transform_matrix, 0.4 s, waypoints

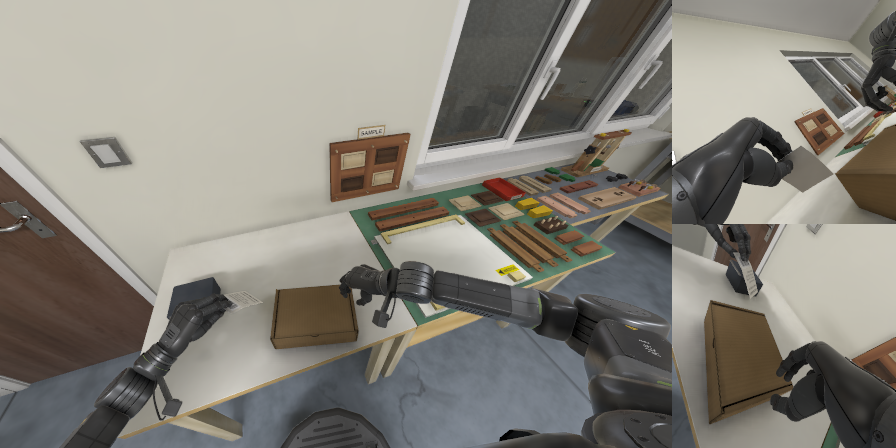R 393 -111 129, 11 11 -99, 71 69 15, 26, tips 15 26 125, 23 67 126, 6 68 125, -10 40 66, -22 39 60. L 400 227 164, 69 -56 -46, -36 30 -89, 0, tips 15 -42 124, 24 -53 125, 7 -53 125, -10 -43 56, -22 -42 51. Base. Camera 72 -12 708, 73 -11 -67, -15 -99 0
right matrix: -0.699 0.706 0.111 0.393 0.715 0.691 0.107 -0.111 -0.001 0.155 -0.988 0.129; gripper: 0.026; thumb: 0.015 0.026 0.125; index: 0.023 0.067 0.126; middle: 0.006 0.068 0.125; ring: -0.010 0.040 0.066; little: -0.022 0.039 0.060
left matrix: -0.633 -0.356 0.687 0.400 -0.774 0.297 -0.559 0.227 -0.005 -0.886 -0.464 0.164; gripper: 0.000; thumb: 0.015 -0.042 0.124; index: 0.024 -0.053 0.125; middle: 0.007 -0.053 0.125; ring: -0.010 -0.043 0.056; little: -0.022 -0.042 0.051
base: 0.000 0.000 0.000

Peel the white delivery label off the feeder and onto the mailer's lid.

right matrix: -0.699 0.706 0.111 0.394 0.715 0.691 0.108 -0.111 0.000 0.155 -0.988 0.129; middle: 0.006 0.067 0.125; ring: -0.010 0.041 0.066; little: -0.021 0.040 0.060
left matrix: -0.843 -0.248 0.478 0.402 -0.538 0.394 -0.745 0.171 -0.004 -0.885 -0.465 0.163; gripper: 0.001; thumb: 0.016 -0.051 0.120; index: 0.022 -0.048 0.123; middle: 0.006 -0.046 0.123
